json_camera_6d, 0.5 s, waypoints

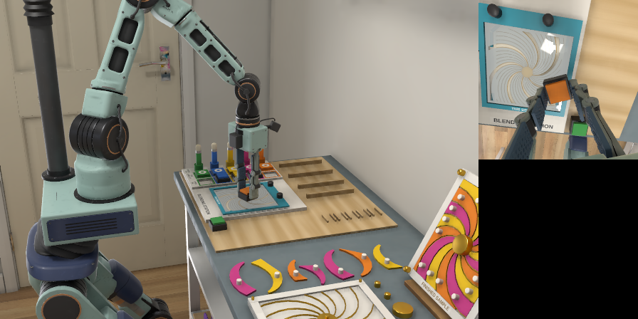R 23 77 1602, 0 93 36, 63 28 -72, 39. Base. Camera 747, 0 -93 -37
{"arm": {"position": [0.023, 0.077, 1.602], "rotation": [0.774, -0.232, 0.589, 0.633, 0.278, -0.723], "gripper": 0.039}, "base": [0.000, 0.000, 0.000]}

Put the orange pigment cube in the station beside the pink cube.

{"arm": {"position": [0.081, 0.006, 1.761], "rotation": [0.934, -0.135, 0.330, 0.357, 0.343, -0.869], "gripper": 0.038}, "base": [0.000, 0.000, 0.000]}
